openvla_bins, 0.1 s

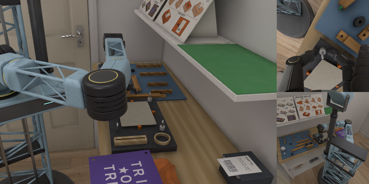R -124 29 1195, -4 89 45, 75 -27 61, 29, tips 0 -27 176, 30 118 163, 0 25 178, -30 122 160. Base. Camera 621, 4 -89 -45

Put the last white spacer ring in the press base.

128 127 127 128 128 128 49 128 128 128 128 128 128 128 129 128 128 128 128 128 128 128
